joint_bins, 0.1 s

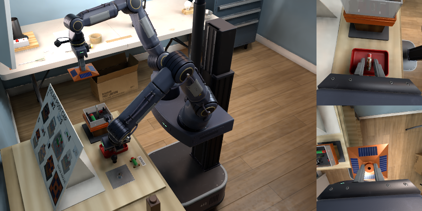R joints -8 19 4 77 -21 88 13, 477 -229 222, 0 0 -100, 0 -100 0, 26. L joints -6 33 -16 95 22 56 69, 489 164 33, 0 -50 -87, -100 0 0, 26. Torso joints 420. Base. Camera 731 1054 978, -36 -69 -62, -88 47 -1

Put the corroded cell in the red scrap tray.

128 128 128 128 128 128 128 46 128 128 128 128 128 128 128 60 128 128 128 128
